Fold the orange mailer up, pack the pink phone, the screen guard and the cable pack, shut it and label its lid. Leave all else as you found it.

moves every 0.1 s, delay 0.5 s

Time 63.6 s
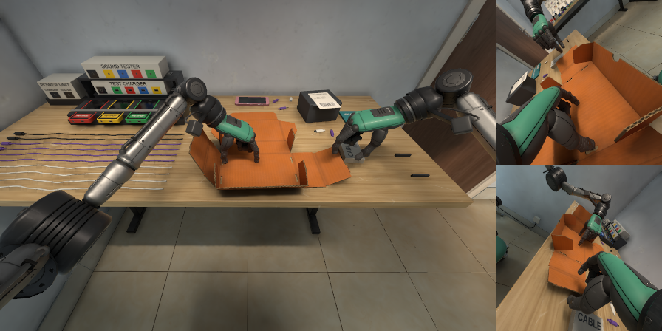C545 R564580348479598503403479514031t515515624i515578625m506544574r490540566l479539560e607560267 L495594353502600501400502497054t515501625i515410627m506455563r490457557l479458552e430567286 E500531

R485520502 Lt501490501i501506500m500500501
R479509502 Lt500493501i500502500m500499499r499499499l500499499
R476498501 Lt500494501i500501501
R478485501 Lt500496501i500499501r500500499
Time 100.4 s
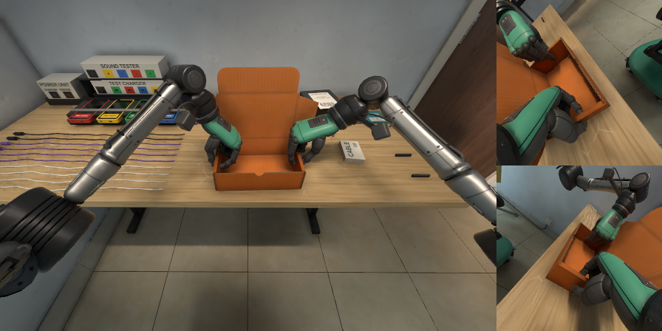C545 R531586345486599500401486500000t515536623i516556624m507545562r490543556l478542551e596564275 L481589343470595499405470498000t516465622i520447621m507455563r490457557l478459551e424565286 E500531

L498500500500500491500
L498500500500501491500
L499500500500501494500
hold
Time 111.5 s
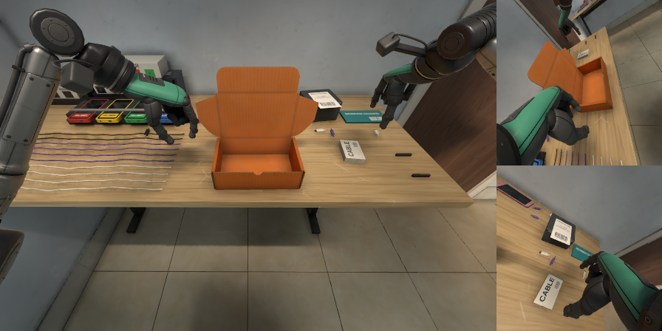C545 R583561363500600502518498598057t515497624i515595626m506544575r490540566l479539560e610548269 L463562336503600501409503459018t515476624i515429626m506457574r490459566l478461560e404566274 E500531

hold
hold
hold
hold
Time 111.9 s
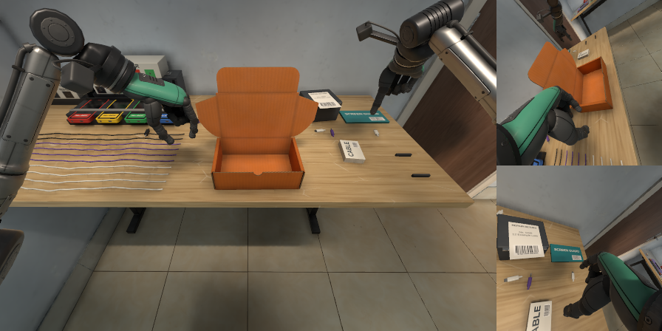C545 R590561380500600502563498578057t515497624i515595626m506544575r490540566l479539560e596544282 L463562336503600502409503459018t515476624i515429626m506457574r490459566l478461560e404566274 E500531

Rt500499500i501502500m500500504
Rt500496500i504505500m499505522
Rt500493499i506508499m499528543
Rt500492499i507508499m500551544
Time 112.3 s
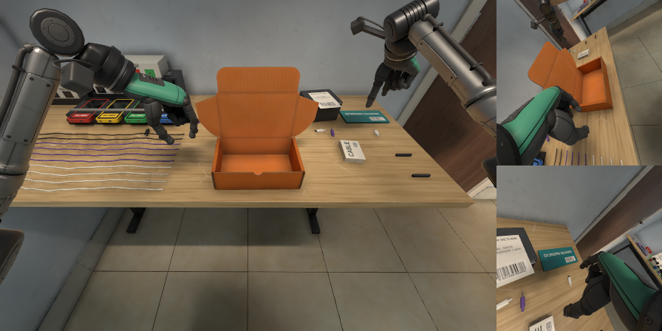C545 R592561385501600502575498566057t515497624i515595626m506544575r490540566l479539560e588540288 L463562336503600502409503459018t515476624i515429626m506457574r490459566l478461560e404566274 E500531

Rm501552528
Rm502538508
Rm501519501
L500499500
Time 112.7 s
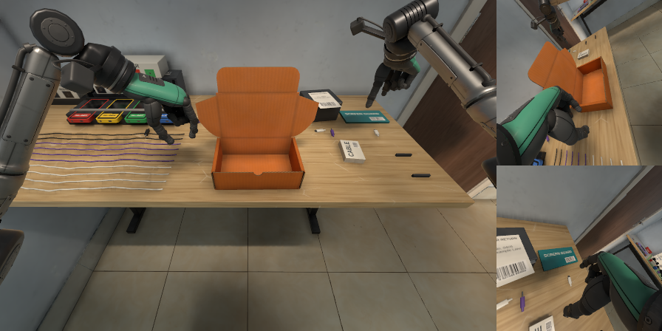C545 R592561385501600502575498566060t515496624i516598626m506543581r490540566l479539560e589540287 L463562336503600501409503459018t515476624i515429626m506457574r490459566l478461560e404566274 E500531

Rm500503500
hold
R500500500
B501496506
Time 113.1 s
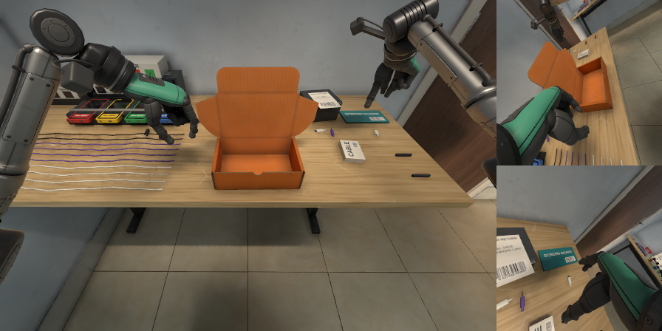C545 R592561385501600502575498566096t515489623i523604625m506594626r490540566l479539560e588540288 L463562336503600501409503459018t515476624i515429626m506457574r490459566l478461560e404566274 E500531

B503487518
B506475533
B510464546
B513455558
B515448567
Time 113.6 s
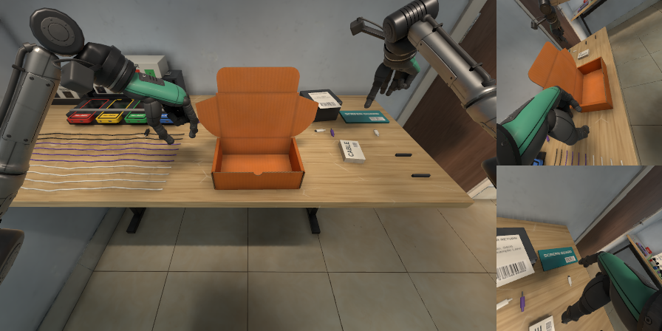C545 R592561386501600502575498566096t515488623i523604625m506606626r490540566l479539560e589540287 L463562337503600501409503459018t515476624i515429626m506457574r490459566l478461560e404566274 E500531

B516444574
B517443576
B517444575
B516447571
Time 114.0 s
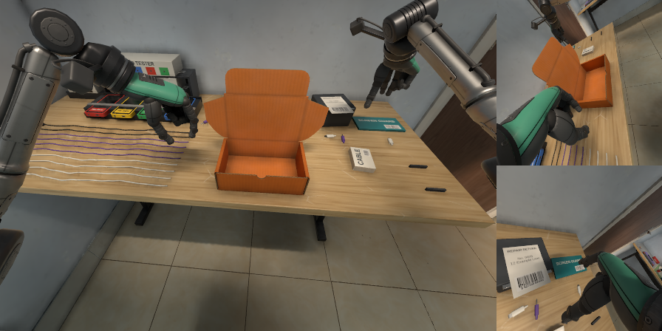C545 R592561386501600502575498566096t515488623i523604625m506606626r490540566l479539560e588540286 L464561337503600502409504459018t515476624i515429626m506457574r490459566l478461560e404566276 E500531

B515452564
B512460553
B508470540
B505481526
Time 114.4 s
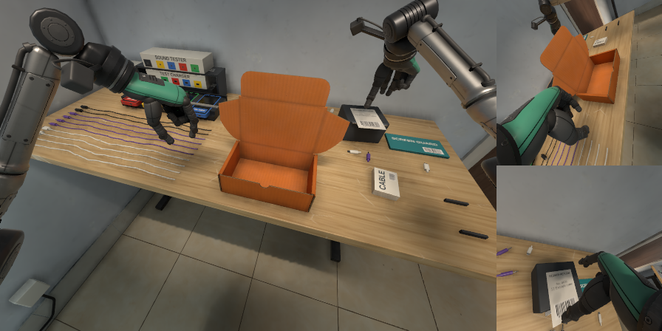C545 R592561386501600502575498566096t515488623i523604625m506606626r490540566l479539560e587540285 L463561337503600502409503459018t515476624i515429626m506457574r490459566l478461560e403566276 E500531

B502491512
hold
B500499501
B501498503
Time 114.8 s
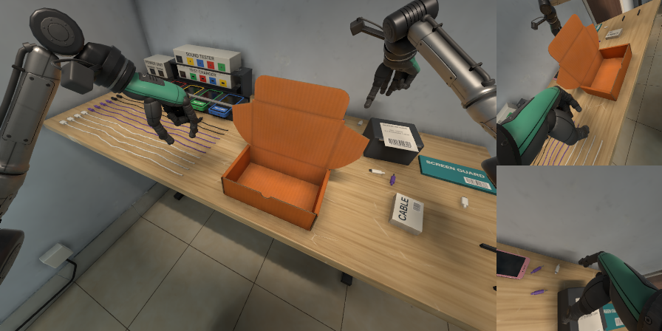C545 R592561385501600502575498566096t515488623i523604625m506606626r490540566l479539560e587540286 L463561337503600501409503459018t515476624i515429626m506457574r490459566l478461560e403566275 E500531

B501496505
B501495505
B501494507
B501494508
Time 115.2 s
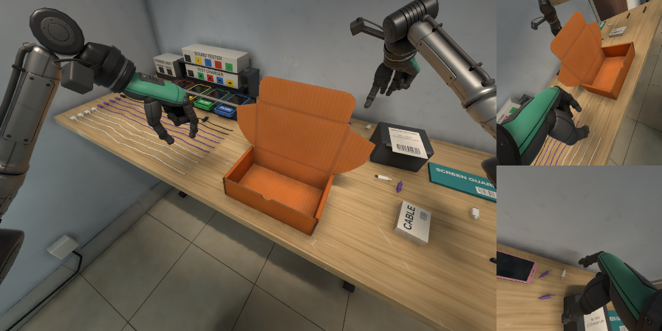C545 R592561385501600502575498566096t515488623i523604625m506606626r490540566l479539560e588540288 L463562337503600501409503459018t515476624i515429626m506457574r490459566l478461560e404566274 E500531

B502493510
B502492511
B502491512
B502491512
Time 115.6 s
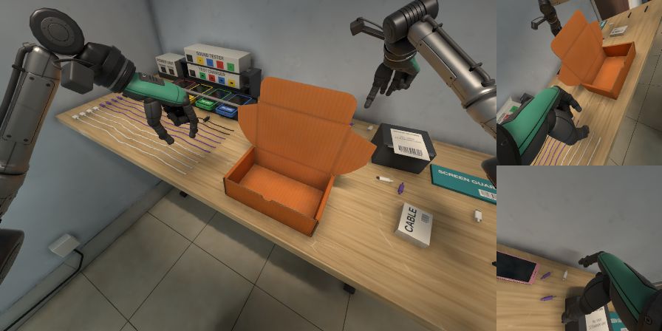C545 R592561385501600502575498566096t515488623i523604625m506606626r490540566l479539560e588540287 L463562337503600501409503459018t515476624i515429626m506457574r490459566l478461560e404566274 E500531

B503490512
B503490513
B502489514
B502489514
